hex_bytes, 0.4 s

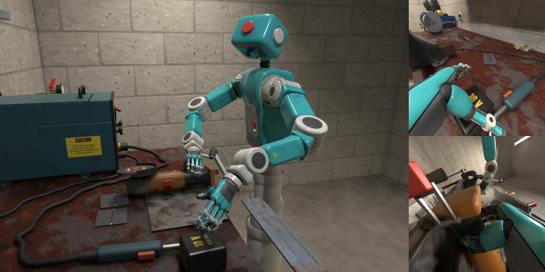R -28 388 872, -10 80 -59, 23 -56 -80, 38, tips 10 8 82, 14 56 83, 3 57 83, -8 58 80, -18 52 72. L -20 316 538, -80 60 4, 2 -3 100, 63, tips 10 22 73, 14 -84 73, 3 -84 74, -8 -85 71, -20 -81 57. Camera 432, 0 28 96, 100 0 0

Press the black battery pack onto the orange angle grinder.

800800800800800800A1480080080080080080080080080080080080080080080077B8217D99174E865C000800800800800800800800800800800800800800800800
